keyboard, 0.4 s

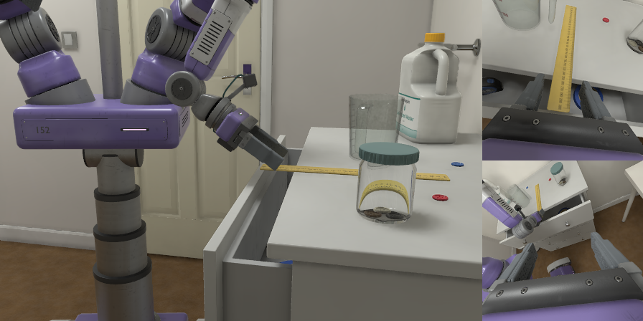R -347 -46 723, 77 63 -3, -27 28 -92, 94. L 71 222 863, 80 57 -17, -21 0 -98, 62. Camera 246, 0 26 97, 100 0 0

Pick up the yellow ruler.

L> d10 f10 s2 x13
